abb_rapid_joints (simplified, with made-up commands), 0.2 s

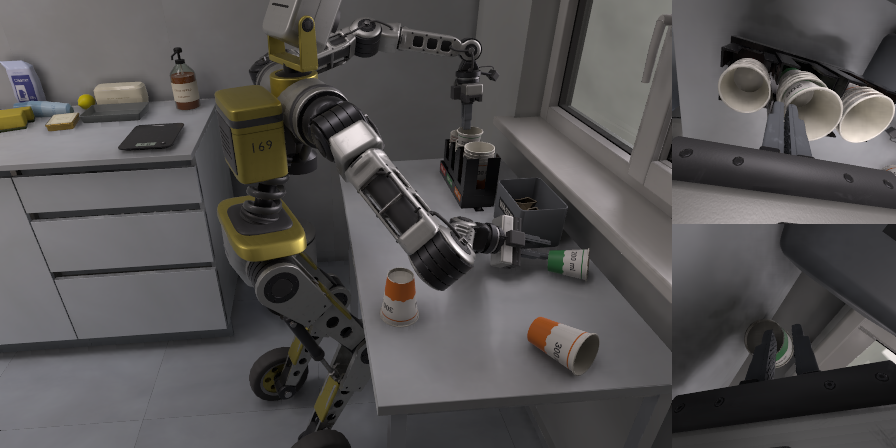R joints 20 60 -60 110 149 64 -32, 493 -345 783, 90 -31 -30, 43 61 67, 20. L joints 105 10 -122 47 -51 78 11, 589 100 926, -3 -14 -99, -29 -95 14, 3. Torso joints 352. Base. Camera -296 -1024 1431, 33 79 -51, 92 -40 -4
T_ROB_R: MoveAbsJ [20.4,59.7,-60.2,110.0,148.6,63.6,-31.8], v10, fine, tool0;
T_ROB_R: g_MoveTo 19.8;
T_ROB_L: MoveAbsJ [104.7,9.8,-121.6,46.7,-51.4,77.9,11.5], v10, fine, tool0;
T_ROB_L: g_MoveTo 3.5;
Set_torso [352.4];
Set_base [0.0,0.0,0.0];

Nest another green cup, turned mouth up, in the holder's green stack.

T_ROB_R: MoveAbsJ [21.4,58.7,-59.9,107.4,149.0,61.7,-32.1], v60, fine, tool0;
T_ROB_L: MoveAbsJ [103.2,9.9,-122.0,47.0,-51.9,76.0,11.4], v100, fine, tool0;
T_ROB_L: g_MoveTo 0.0;
Set_base [-0.1,0.0,0.0];
